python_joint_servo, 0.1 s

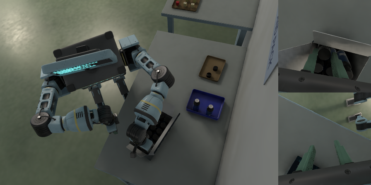R joints 143 15 -99 104 107 -82 -1, 441 -5 892, 0 0 -100, -100 3 0, 46. L joints 147 18 -110 73 -72 84 -3, 625 126 929, 9 5 -99, -79 -60 -10, 32. Torso joints 298. Base. Camera 991 154 2136, -50 3 -86, 31 94 -14
right.servo_j([2.490, 0.260, -1.722, 1.817, 1.867, -1.433, -0.026])
right.gripper.move(0.046)
left.servo_j([2.560, 0.322, -1.916, 1.268, -1.252, 1.471, -0.050])
left.gripper.move(0.032)
torso.move(0.298)
base.move(0.000, 0.000, 0.000)

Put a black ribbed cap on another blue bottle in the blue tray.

right.servo_j([2.476, 0.285, -1.687, 1.798, 1.913, -1.396, 0.104])
right.gripper.move(0.045)
left.servo_j([2.576, 0.319, -1.906, 1.262, -1.242, 1.492, -0.052])
